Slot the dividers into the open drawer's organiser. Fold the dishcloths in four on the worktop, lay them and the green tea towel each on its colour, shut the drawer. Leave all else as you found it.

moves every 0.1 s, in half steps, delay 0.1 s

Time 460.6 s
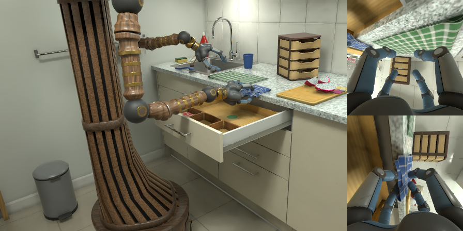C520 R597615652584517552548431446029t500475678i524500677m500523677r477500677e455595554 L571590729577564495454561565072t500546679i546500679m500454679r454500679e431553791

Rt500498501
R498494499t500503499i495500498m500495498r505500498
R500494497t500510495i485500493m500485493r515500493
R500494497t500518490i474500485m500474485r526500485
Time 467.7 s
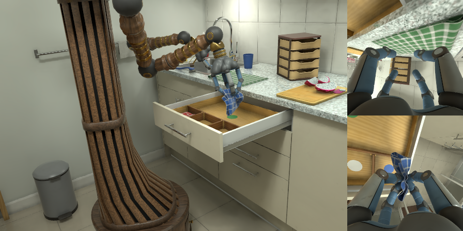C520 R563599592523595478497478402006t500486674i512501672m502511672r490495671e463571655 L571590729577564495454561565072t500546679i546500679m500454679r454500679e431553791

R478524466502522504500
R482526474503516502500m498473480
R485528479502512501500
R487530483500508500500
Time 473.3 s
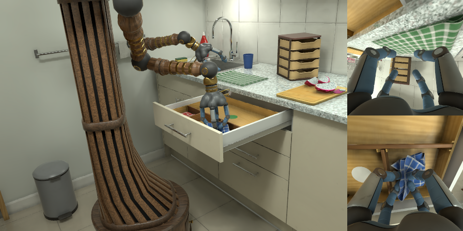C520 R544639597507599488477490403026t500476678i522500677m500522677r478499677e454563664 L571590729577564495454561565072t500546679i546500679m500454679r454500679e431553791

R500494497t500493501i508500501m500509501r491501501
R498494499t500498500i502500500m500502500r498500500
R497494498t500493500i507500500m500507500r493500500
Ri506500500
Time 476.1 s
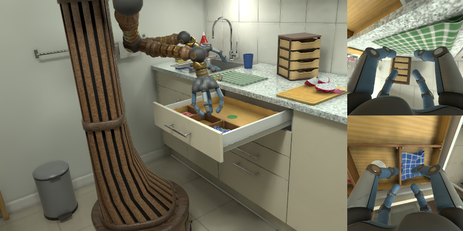C520 R538621608515596478479482404056t500462679i538500679m500538679r462500679e442536681 L571590729577564495454561565072t500546679i546500679m500454679r454500679e431553791

R495470511494496495500e489442525
R495470511495496496500e489450519
R496474509495498496500e486462512
R497476508495498496500e490464510
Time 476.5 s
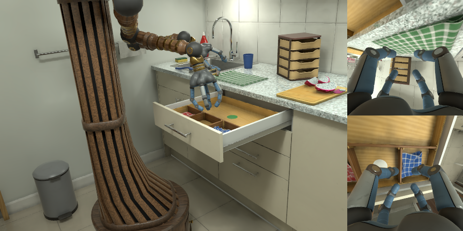C520 R537614611519595475481478404056t500462679i538500679m500538679r462500679e439525685 L571590729577564495454561565072t500546679i546500679m500454679r454500679e431553791

R496484505
R497490500
hold
hold
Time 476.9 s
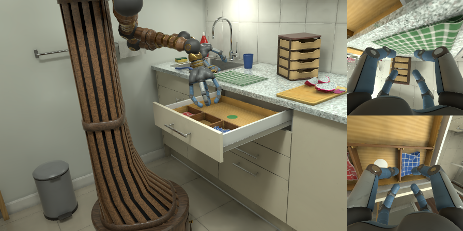C520 R537611612520594473481477405056t500462679i538500679m500538679r462500679e438522686 L571590729577564495454561565072t500546679i546500679m500454679r454500679e431553791

R498500499
hold
R498498499500498500500
R500498497498498499500 L498498496
R501496498498496499500
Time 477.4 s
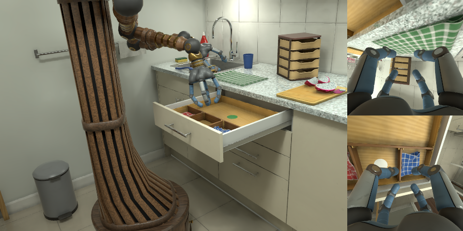C520 R537611612520594473482477404056t500462679i538500679m500538679r462500679e438522686 L571590729577564495454561565072t500546679i546500679m500454679r454500679e431553791

R504494498497492500500e500492503 L498498493
R507492498496488499500t500499500i501500500m500501500e502488504 L497500490
R508490499494484498500e497492500 L498500486
R510486500494480498500e493490502 L496498485
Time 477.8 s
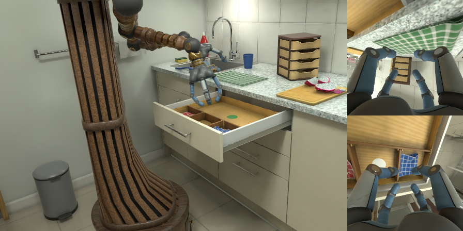C520 R539610612522593472489474404057t500462679i538500679m500538679r462500679e438521686 L570590728577564495454561565072t500546679i546500679m500454679r454500679e431553790

R513482499491476498500e490494500 L496498482
R514482501491476498500e490494500 L496500482501500498500e507504498
R508488499494484498500e494492501 L498498489e514480515
R502496497498494499500 L499498494e522454534
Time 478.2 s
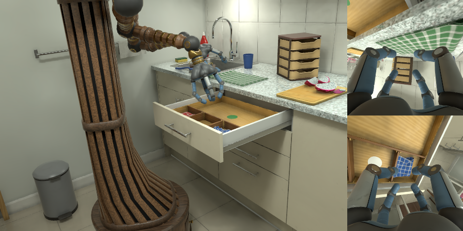C520 R542606612528591471504468405057t500462679i539500679m500539679r462500679e436520687 L570590724577563495455561565072t500546679i546500679m500454679r454500679e433555789

Le529444541
Le530442540
Le532440538
Le532438534
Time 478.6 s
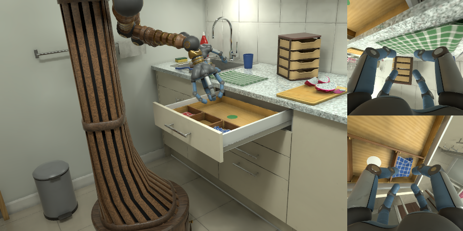C520 R542606612529591471506468405057t500462679i539500679m500539679r462500679e436520687 L570590724577563495455561565072t500546679i546500679m500454679r454500679e439545797

Le534440532
Le536440529
L498498499e535440526
R498498499 Le536438522
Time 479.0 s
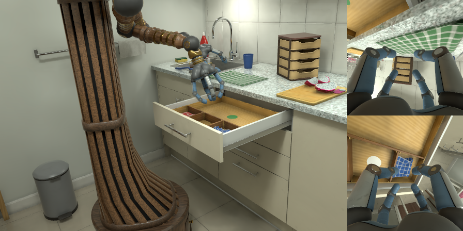C520 R542606612529591471506468405057t500462679i539500679m500539679r462500679e436520687 L570590725577563495455561565072t500546679i546500679m500454679r454500679e448529805

Le539438518
Le540440517
Le542440514
Le542440511
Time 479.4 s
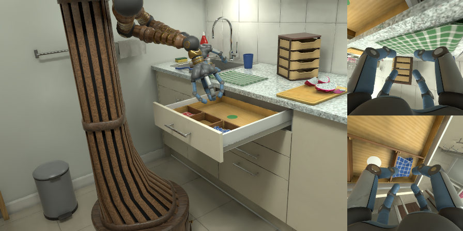C520 R542606612529591471506468405057t500462679i539500679m500539679r462500679e436520687 L570590725577563495455561565072t500546679i546500679m500454679r454500679e455520808

Le541440508
Le545442503
Le542442504
Le544440500
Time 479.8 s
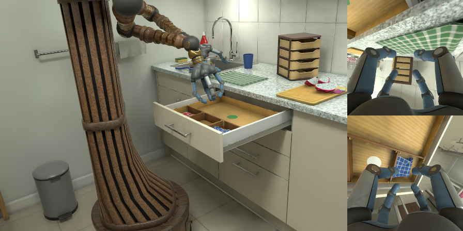C520 R542606612529591471506468405057t500462679i539500679m500539679r462500679e436520687 L570590724577563495455561565072t500546679i546500679m500454679r454500679e467504809

Le544442498
R501496498498496499500t500499500i501500500m500501500r499500500e504494501 L499498494e540452492
R511488498494482498500e499492502 L498498486e529480494
R518480499488468499500e494494501 L495500479
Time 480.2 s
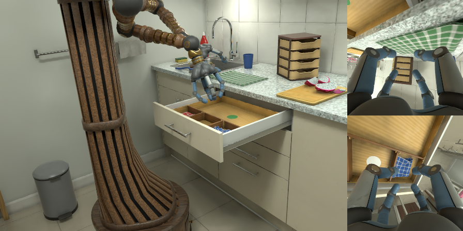C520 R544605612531590471511466407059t500461679i539500679m500539679r462500679e436519687 L570590723577563495455561565072t500546679i546500679m500454679r454500679e475496808

R520478500488464499500e493496500 L493500475e505526496
R520480503490464497500t500499500r498500500e491502498 L496500475e499532494
R523482502488464496500e497494500 L496500475e506528495
R523484502487462498500e500492503 L496500475e512522494
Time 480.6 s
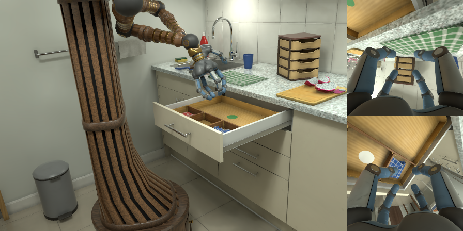C520 R549601613540587472535457417060t500460679i539500679m500539679r460500680e435519687 L569591719577563495454561565072t500546679i546500679m500454679r454500679e477501807

R525486503487462498500e500500500 L497500473501500498500e515518493
R525490503488464496500i501500500m500501500e500498500 L497500473e518520493
R522492504485466494500e497494500 L496500475e513518492
R522492504483466493500e488510493 L496500475e513516492
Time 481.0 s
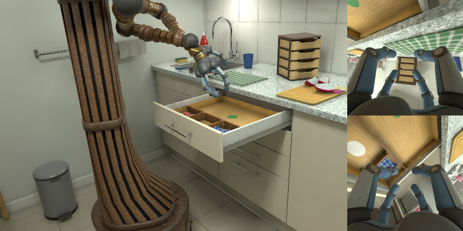C520 R554598614548584475553450432060t500460679i540500679m500540679r460500680e435518687 L569591714578563495455561565072t500546679i546500679m500454679r454500679e479504805

R521492505483466493500e486516492 L496500475e514516491
R521494505482466494500t500499500i501500500m500501500r499500500e492512494 L496500475500498497500e516516492
R524496505482466494500e496512495 L496500475e516520492
R524496505483466493500r499500499e499514494 L496500475
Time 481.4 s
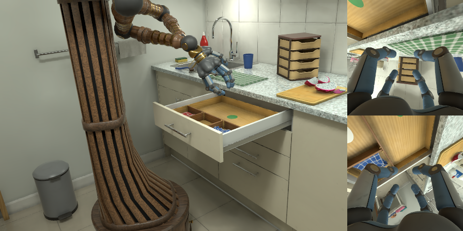C520 R560597616557579477566439456062t500459679i541500679m500541679r459500680e433521686 L569591709578562496455561565072t500546679i546500679m500454679r454500679e483508803

R524494505483466493500e498518493 L496500475
R524494505483466493500t500499500i501500500m500501500r499500500e499524492 L496500475
R525494506483466493500e502528491 L496500475
R524496508483466493500e505528489 L498500476
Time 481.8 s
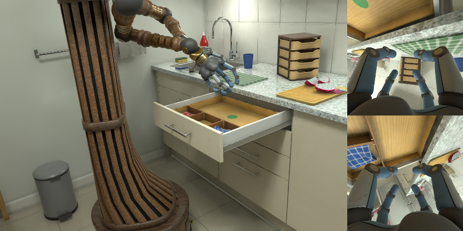C520 R567596618567572484571431486064t500458679i542500679m500542679r458500679e433527684 L568592703578562496455561565072t500546679i546500679m500454679r454500679e488513800

R524496508483466493500e508528489 L498500476
R524496505483466493500t500499500i501500500m500501500r499500500e511530488 L496502475
R525496506483466493500e515532489 L496502475
R525496506483466493500e520530490 L496500475501500498500
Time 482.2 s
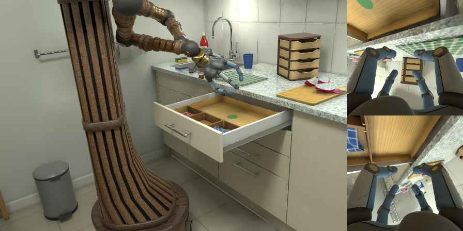C520 R572595620573568492568428510065t500458679i542500679m500542679r458500679e434531682 L568592699578562496455561565072t500546679i546500679m500454679r454500679e490516798

R525496506482466494500e526526492 L496500475
R527496507482466494500t500499500i501500500m500501500r499500500e525532489 L496500475
R527496507485466494500e518552476 L496500475
R526496509485466494500e521550475 L496500475
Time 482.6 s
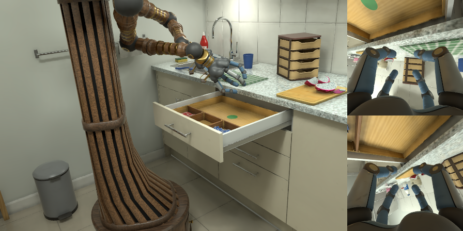C520 R579594623576564502559428537067t500457679i543500679m500543679r457500679e438538680 L567593694579562496455561565072t500546679i546500679m500454679r454500679e494520795

R526496509483466493500i501500499e525546476 L496500475
R526498509483466493500t500499499m500501499r499500499e522556467 L497500478
R524498508485468494500 L497500478
R522498507488472493500t500499500i501500500r499500500 L495500479
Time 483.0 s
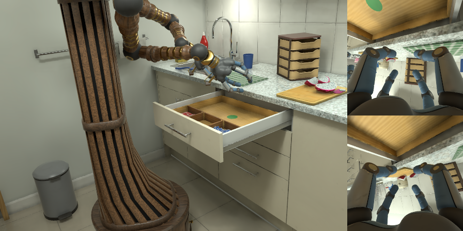C520 R585594625577562514544433560068t500456679i544500679m500544679r456500679e443549673 L567593690579562496455561565072t500546679i546500679m500454679r454500679e497523792

R518498506491478496500m500501500 L496500482500500497500
R514498505492480497500t500499500i501500500m500501500r499500500 L498500486
R511498505492484497500 L498500489
R509500502495488496500 L497500490
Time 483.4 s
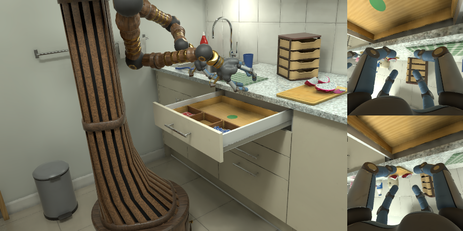C520 R589594627576561522531437571070t500455679i545500679m500545679r455500679e446561665 L567593686579561496456562565072t500546679i546500679m500454679r454500679e499527789

R504498501497492498500 L497500490
R503498500498496499500
hold
hold
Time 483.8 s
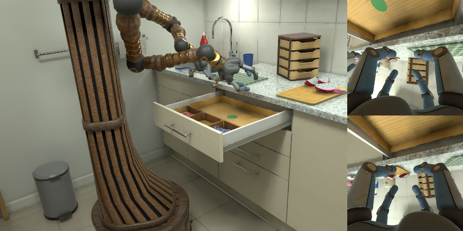C520 R590594628576561524527438574071t500455679i545500679m500545679r455500679e447564662 L566594685579561496456562565072t500546679i546500679m500454679r454500679e500528788

hold
Le484516501
Le462542502
Le444558501
Le440562498
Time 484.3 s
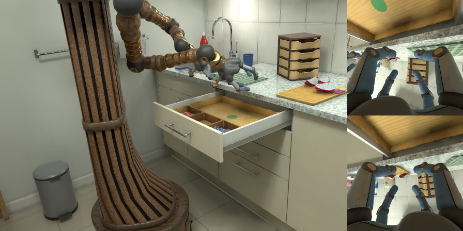C520 R590594628576561524527438574071t500455679i545500679m500545679r455500679e447565662 L566594685579561496456562565072t500546679i546500679m500454679r454500679e493536789

Le440560493
Le441560489
Le443556486
Le441556482
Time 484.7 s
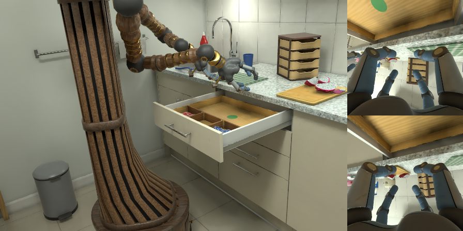C520 R590594628576561524527438574071t500455679i545500679m500545679r455500679e447564662 L566594685579561496456562565072t500546679i546500679m500454679r454500679e483546787

Le442558477
Le445556474
Le433566466
Le411586452
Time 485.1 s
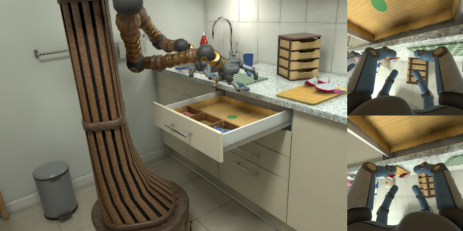C520 R590593628576561524527438574071t500455679i545500679m500545679r455500679e447564662 L566594685579561496456562565072t500546679i546500679m500454679r454500679e475554785

L497496498500498500500e433564456
Le448546462
Le448546459
Le449544458
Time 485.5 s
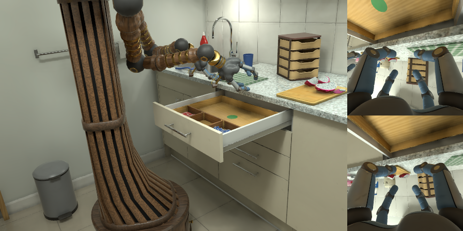C520 R590593628576561524527438574071t500455679i545500679m500545679r455500679e447564662 L566593685579561496455562565072t500546679i546500679m500454679r454500679e459569775

Le452542457
Le454540454
Le455536452
Le458534452
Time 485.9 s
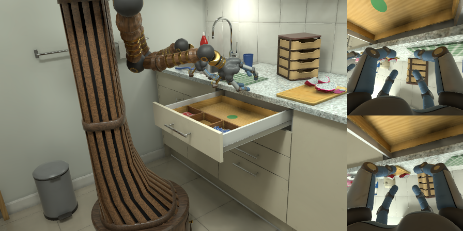C520 R590594628576561524527438574071t500455679i545500679m500545679r455500679e447564662 L566594685579561496455562565072t500546679i546500679m500454679r454500679e446580763

Le461532452
Le464530451
Le465526450
Le468524449
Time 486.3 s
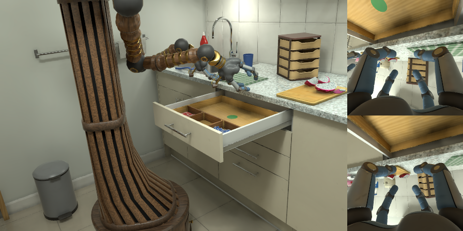C520 R590594628576561524527438574071t500455679i545500679m500545679r455500679e447564662 L566594685579561496455562565072t500546679i546500679m500454679r454500679e440585755

Le473522453
hold
Le494506488
hold
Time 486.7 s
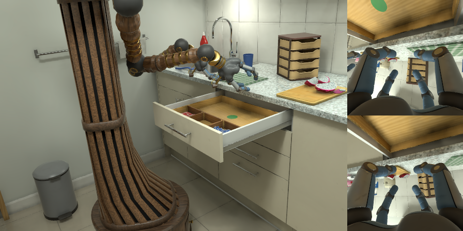C520 R590594628576561524527438574071t500455679i545500679m500545679r455500679e447564662 L566594685579561496455562565072t500546679i546500679m500454679r454500679e434589746

L498498499
hold
hold
Re499508492
Re491526471
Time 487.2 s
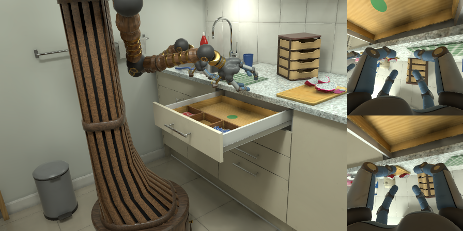C520 R590594628576561524527438574071t500455679i545500679m500545679r455500679e447564662 L566594685579561496455562565072t500546679i546500679m500454679r454500679e434589746

Re486540455
Re487544451
Re489544447
Re490542446
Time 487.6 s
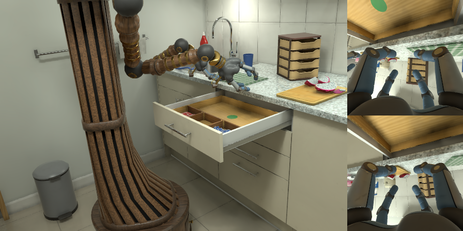C520 R590594628576561524527438574071t500455679i545500679m500545679r455500679e444572654 L566594685579561496455562565072t500546679i546500679m500454679r454500679e434589746

Re491538444
Re493536445
Re496528455
hold
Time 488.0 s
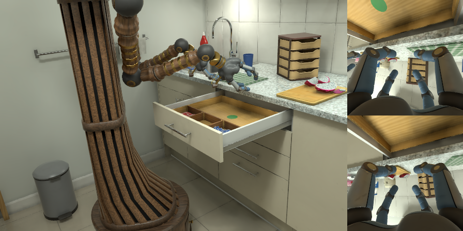C520 R590594628576561523527438574071t500455679i545500679m500545679r455500679e442581640 L566594685579561496455562565072t500546679i546500679m500454679r454500679e434589746

hold
hold
R500498497
R502492497
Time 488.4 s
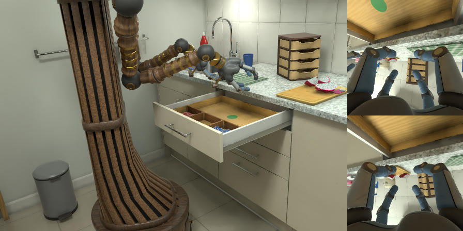C520 R590594628576561524527438574071t500455679i545500679m500545679r455500679e442582639 L566594685579561496455562565072t500546679i546500679m500454679r454500679e434589746

R507484500500498497500
R513476502501498496500e514510488
R518470503502500494500e519512484
R519464504502498494500e525514483
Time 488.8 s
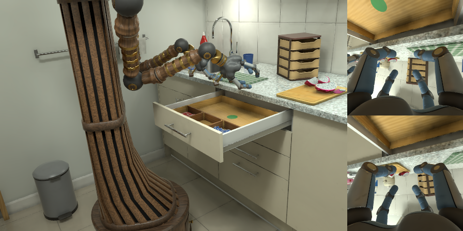C520 R593589629577559524524437574071t500455679i545500679m500545679r455500679e445583637 L566594685579561496455562565072t500546679i546500679m500454679r454500679e434589746

R522458504503498492500e531516478
R524454508503498492500e532518474
R523452509502498491500e535518469
R522450511502496491500e536520464
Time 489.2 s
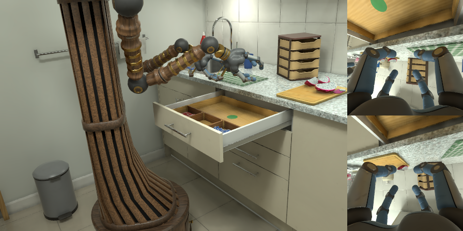C520 R598580631579556526521436574071t500455679i545500679m500545679r455500679e450586634 L566594685579561496455562565072t500546679i546500679m500454679r454500679e434589746

R518450513500494493500e538520458
R515454513500494493500e539520454
R511458515500494493500e535522449
R505464516499494494500e533522445
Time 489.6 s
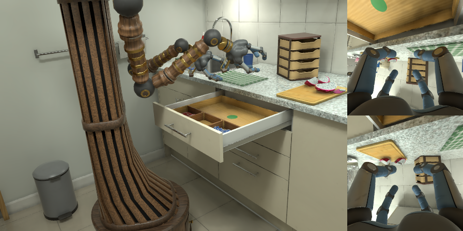C520 R603570634581552529515435575071t500455679i545500679m500545679r455500679e458590625 L566594685579561496455562565072t500546679i546500679m500454679r454500679e434589746

R500472517498494496500e531520438
R498482513497494498500e527520433
R494494508497496498500e523518428
R493504502498498499500e517518423
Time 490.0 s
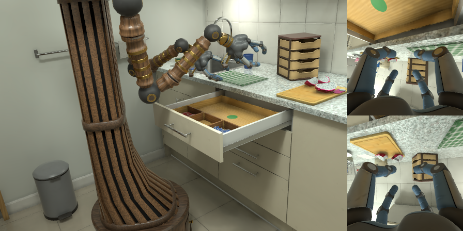C520 R603565638580551530511437577071t500455679i545500679m500545679r455500679e465594613 L566594685579561496455562565072t500546679i546500679m500454679r454500679e434589746

R492512497500500500500e512516422
R490520490499502502500e507512423
R488528486499502502500e501510424
R487534483500502503500e496506428
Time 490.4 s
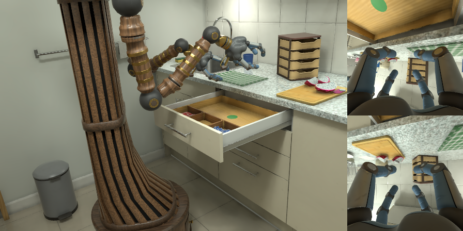C520 R601569637580552528513438578071t500455679i545500679m500545679r455500679e467597596 L566593685579561496455562565072t500546679i546500679m500454679r454500679e434589746

R487540481501504506500e491504434
R483542480501504506500e488502439
R479544482502504507500e483502445
R478546479502504507500e481500451
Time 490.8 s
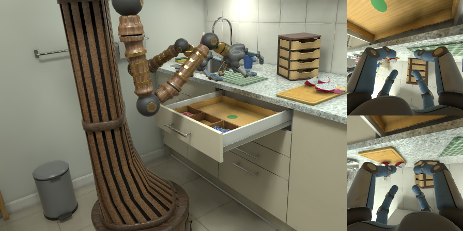C520 R598579633579555526518438576071t500455679i545500679m500545679r455500679e464599577 L566594685579561496455562565072t500546679i546500679m500454679r454500679e434589746

R477542483502504507500e480498456
R477540483502504507500e480498463
R479536485501502506500e482498470
R479532487501502506500e485498477
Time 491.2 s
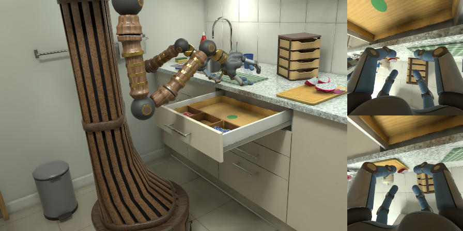C520 R594588630577558525523438575071t500455679i545500679m500545679r455500679e461598569 L566594685579561496455562565072t500546679i546500679m500454679r454500679e434589746

R482526491501502506500e489496482
R486518492501502506500
R491512496
hold
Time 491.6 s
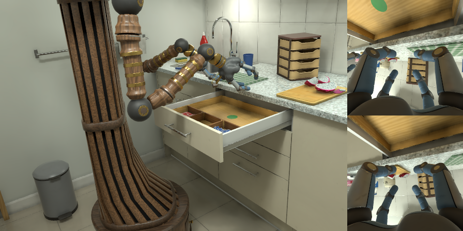C520 R590593628576561524527438574071t500455679i545500679m500545679r455500679e457598564 L566594685579561496455562565072t500546679i546500679m500454679r454500679e434589746

hold
hold
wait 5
L500496497
L502492497501502498500
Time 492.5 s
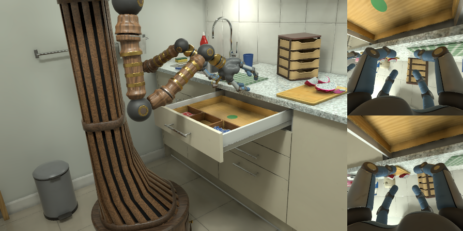C520 R590594628575561524527438574071t500455679i545500679m500545679r455500679e457598564 L566594685579561496455562565072t500546679i546500679m500454679r454500679e434589746

L505490496
L508486496501502496500
L509482494
L512476494501502496500e518504493
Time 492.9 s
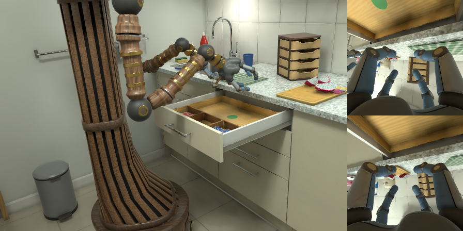C520 R590594628575561524527438574071t500455679i545500679m500545679r455500679e457598564 L568592684580560496457562566072t500546679i546500679m500454679r454500679e435590745

L516472492502502494500e523504492
L517470490502502494500e523506489
L517468490502504494500e523506485
L518464489502504494500e525506483
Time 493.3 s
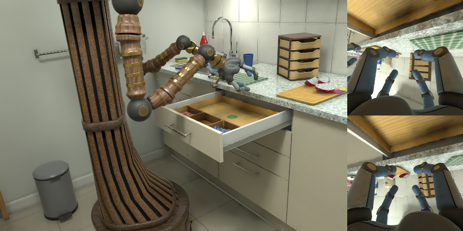C520 R590594628575561524527438574071t500455679i545500679m500545679r455500679e457598564 L572585683582557495461563567072t500546679i546500679m500454679r454500679e441591742

L518462489502504494500e526506482
L518460486500504493500e527508477
L518458486500504493500e528508476
L518456486502504491500e527508473
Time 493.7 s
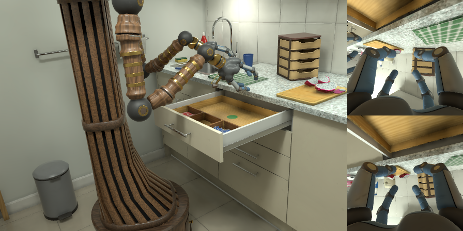C520 R590594628575561524527438574071t500455679i545500679m500545679r455500679e457598564 L576578680584554493465564569072t500546679i546500679m500454679r454500679e445592738

L518456486502504491500e526508472
L516458485500504493500e525508469
L513458485500504493500e525506466
L512458484500504493500e523506465
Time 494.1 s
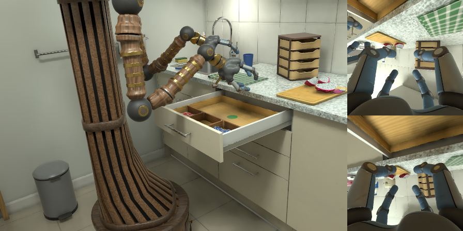C520 R590594628575561524527438574071t500455679i545500679m500545679r455500679e457598564 L581567676586549490471565571072t500546679i546500679m500454679r454500679e452595730

L509460484502504494500e520506463
L508464486501504496500e517506460
L507468488499502494500e515508459
L504470488499502494500e511508458
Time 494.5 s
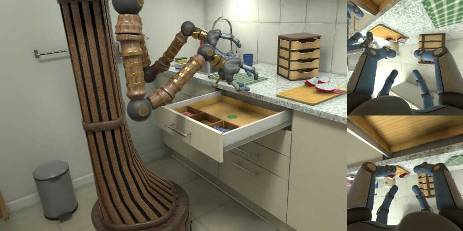C520 R590594628575561524527438574071t500455679i545500679m500545679r455500679e457598564 L584559673588547487476565572072t500546679i546500679m500454679r454500679e456596721

L503472490498502496500e506506458
L502476491498502496500e505504459
R497498500 L500480493497502498500e501504458
L499484494e498506459
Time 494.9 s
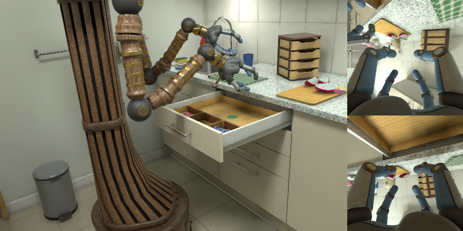C520 R590594628575561524527438574071t500455679i545500679m500545679r455500679e457598564 L584554671588544486478567571072t500546679i546500679m500454679r454500679e457597714

L498488496496500499500e494506461
L497494498494498498500e488504462
L494498501494498498500e486504462
L495500504496498499500e484502464
